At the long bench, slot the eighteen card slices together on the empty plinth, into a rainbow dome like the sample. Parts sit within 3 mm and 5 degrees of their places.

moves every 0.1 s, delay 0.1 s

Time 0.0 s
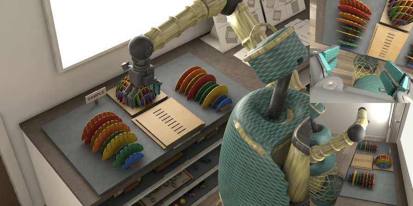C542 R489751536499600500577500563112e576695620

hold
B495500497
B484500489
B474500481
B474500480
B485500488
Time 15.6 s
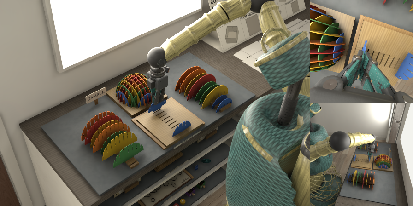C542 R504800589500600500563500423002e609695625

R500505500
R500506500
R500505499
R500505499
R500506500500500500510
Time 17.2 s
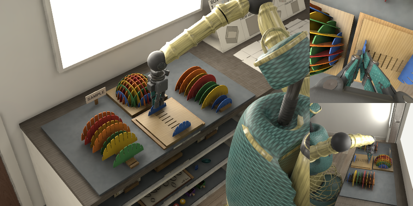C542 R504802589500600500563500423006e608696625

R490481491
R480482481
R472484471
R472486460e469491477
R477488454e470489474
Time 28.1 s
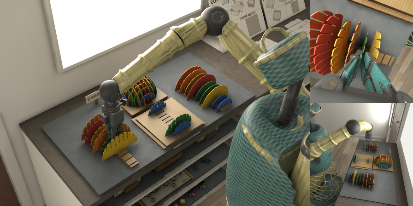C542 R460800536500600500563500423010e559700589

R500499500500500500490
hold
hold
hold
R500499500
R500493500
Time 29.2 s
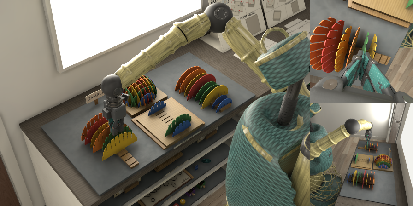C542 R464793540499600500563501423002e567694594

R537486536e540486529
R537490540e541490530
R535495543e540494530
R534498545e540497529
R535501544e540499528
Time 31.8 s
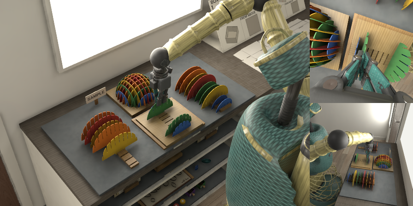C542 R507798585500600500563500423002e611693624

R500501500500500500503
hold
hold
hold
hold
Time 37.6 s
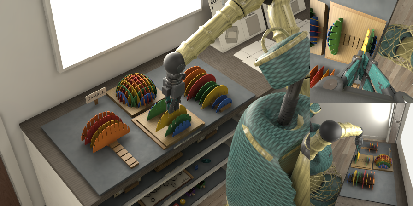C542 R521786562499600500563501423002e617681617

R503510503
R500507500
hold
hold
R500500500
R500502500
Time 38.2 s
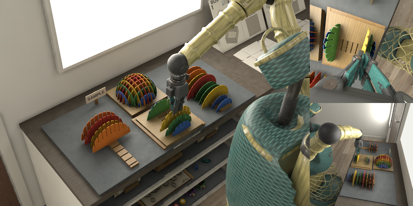C542 R524790565500600500563500423002e619682619

R500505500
R500506500
R500505499
R500505499
R500505499
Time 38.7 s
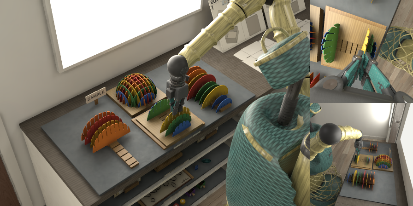C542 R524793565500600500563500423002e618683619

R500506500
R500505500500500500510
hold
hold
R500500500
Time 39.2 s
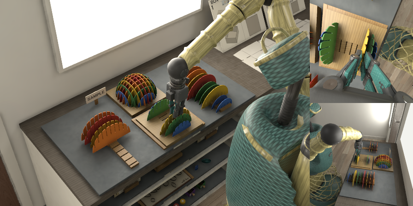C542 R524795565500600500563500423016e617684619

hold
R500500500500500500492
hold
hold
hold
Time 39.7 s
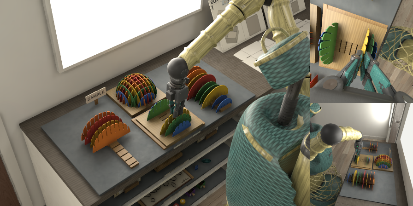C542 R524795565500600500563500423006e617684620

hold
hold
R499494500
R499487499500500500504
R496484496
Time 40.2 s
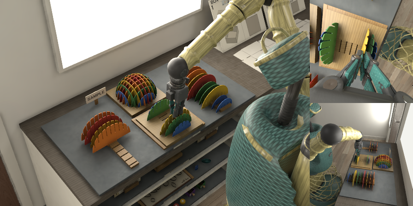C542 R524793565500600500563500423006e618683619

R490485492e495491490
R478489484e480492485
R466493478e466497483
R456496479e458503483
R450497485
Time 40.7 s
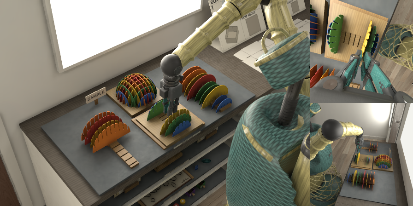C542 R515787558500600500563500423010e610681614

R448498494
R447499502
R446500507
R446501509
R446501506
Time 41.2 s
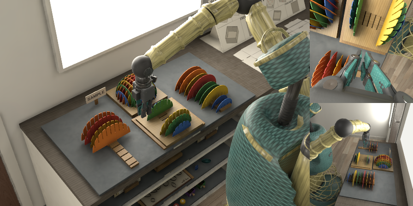C542 R484786557500600500563499423010e584690606

R446501500
R448500491e461515476
R451501484e461513471
R459501480
R470503480
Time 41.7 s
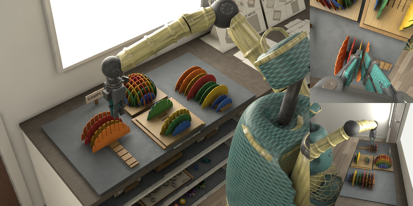C542 R457786553501600500563499423010e563699594

R483506487
R493508494
R499506498
R500503500
hold
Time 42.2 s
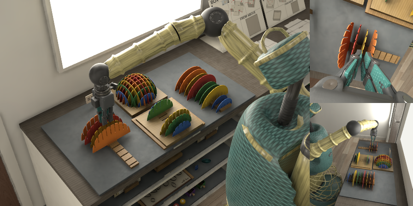C542 R450789548500600500563500423010e559701590

hold
R500503501
R500507501
R500512500
R501514499
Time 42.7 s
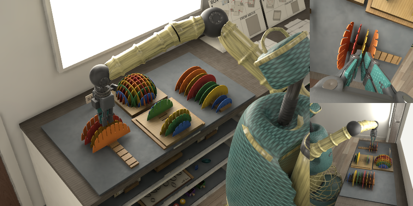C542 R450792548500600500563500423010e558702591

R501512499
R501509499
hold
hold
hold
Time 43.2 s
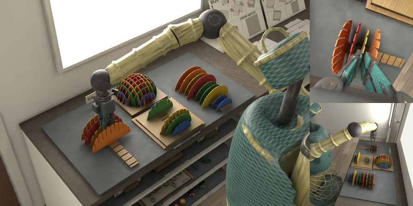C542 R451796548500600500563500423010e557704591

R500500500500500500490
hold
hold
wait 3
R500496500
R500490500
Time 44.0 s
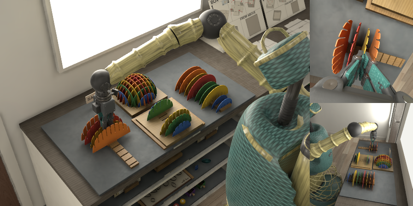C542 R451797548500600500563500423001e557704591

R503483502
R508476507
R516470514
R524466519e528477513
R531465522
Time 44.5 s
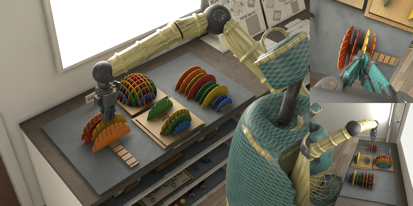C542 R454786551499600500563500423002e563699594

R537467523
R542474522
R546482520
R549491518
R551499517e544488520
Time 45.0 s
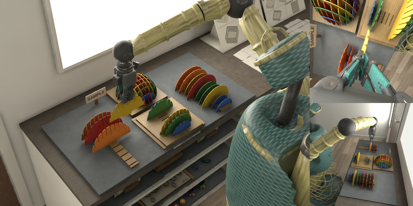C542 R475771562499600500563501423002e585688605

R550508519e543491519
R548516521
R543523523
R538528525
R531529523
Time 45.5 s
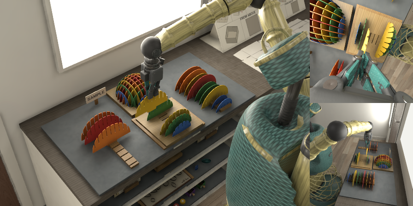C542 R502778574499600500563501423002e611686619

R523526517
R513520510
R505515504
R501509501
R500504500
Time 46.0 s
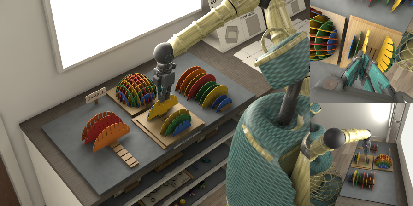C542 R511790581500600500563500423002e615690623

hold
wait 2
R500501499
R500503499
R500505500
R500506500
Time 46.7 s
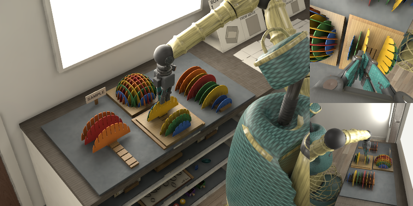C542 R511791581500600500563500423002e614690624

R500506500
R500505500
R500505500
R500506500500500500510
hold
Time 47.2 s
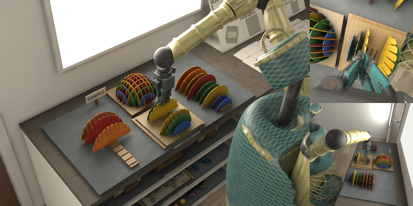C542 R511794581499600500563500423002e614691624

hold
hold
hold
R500500499500500500492
hold
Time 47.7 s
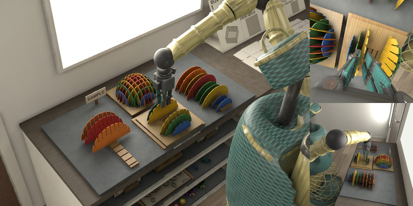C542 R511795581500600500563500423016e613691624

hold
hold
R500494500
R499487500500500500504
R496483497
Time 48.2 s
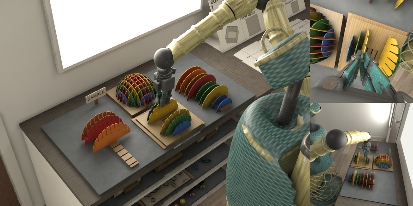C542 R511794581500600500563500423006e614691624

R490484492
R478487483
R468490474
R460493470
R457494469e456498475
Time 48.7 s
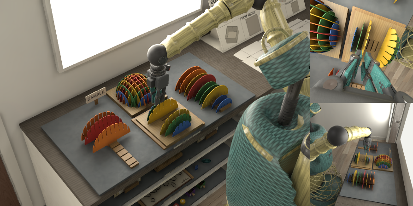C542 R500786572500600500563500423010e602689617

R455496471
R453498472
R453500472
R454500472
R455500470
